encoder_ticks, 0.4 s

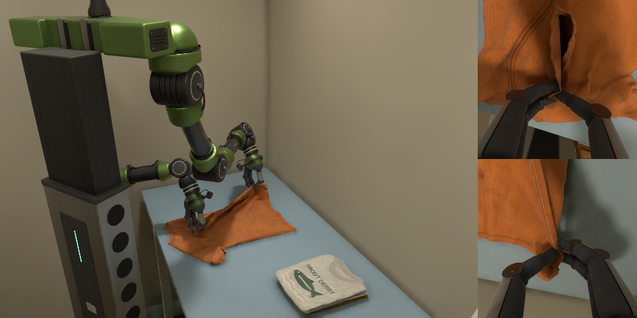R joints -15 23 74 -38 -113 -72, 574 -153 879, 0 0 -100, 24 97 0, 0, tips 0 -5 141, 12 7 145, -12 8 144. L joints -56 -10 108 31 -72 128, 237 -110 840, 0 0 -100, -27 -96 0, 0, tips 0 4 141, 12 -6 144, -12 -7 145. Torso joints 688. Base. Camera -771 -1006 1693, 76 52 -39, 56 -83 -3
1878,2313,2885,1618,759,1233,0,0,-5,141,12,7,145,-12,8,144,1405,1934,3278,2396,1227,3506,0,0,4,141,12,-6,144,-12,-7,145,688,0,0,2048

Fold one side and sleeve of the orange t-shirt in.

1864,2336,2826,1626,788,1252,0,0,11,131,12,-9,136,-12,-8,136,1423,1939,3272,2404,1218,3490,0,0,-13,131,12,10,136,-12,10,137,688,0,0,2048
